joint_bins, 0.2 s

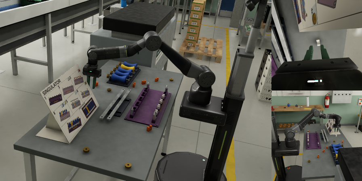R joints -23 66 33 6 79 -69, 747 254 99, -1 11 -99, 100 2 0, 26. Torso joints 484. Base. Camera 82 1790 916, 21 -87 -44, -96 -28 9

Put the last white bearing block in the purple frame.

129 136 123 130 128 113 61 128 128 128 128
